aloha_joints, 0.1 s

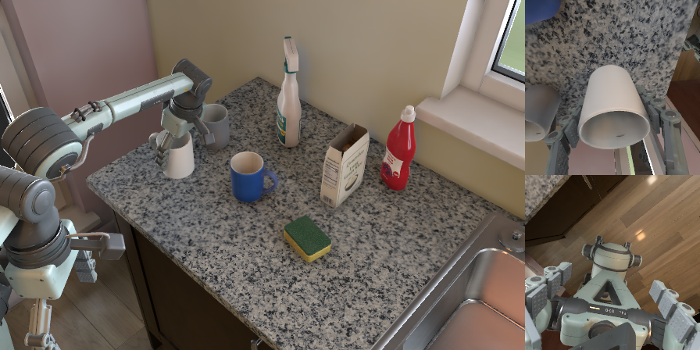R joints 155 14 -100 86 -27 102 -108, 332 28 1142, 0 0 -100, 0 -100 0, 116. L joints 150 -3 121 94 8 73 91, 350 550 977, -27 17 -95, -52 -85 0, 74. Torso joints 228. Camera 615 -332 1781, -5 72 -70, 100 7 0
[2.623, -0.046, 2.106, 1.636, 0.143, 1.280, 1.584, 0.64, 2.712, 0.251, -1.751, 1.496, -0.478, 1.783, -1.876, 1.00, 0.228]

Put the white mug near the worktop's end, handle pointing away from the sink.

[2.645, -0.029, 2.077, 1.675, 0.126, 1.208, 1.450, 0.55, 2.713, 0.253, -1.751, 1.498, -0.479, 1.782, -1.876, 1.00, 0.228]
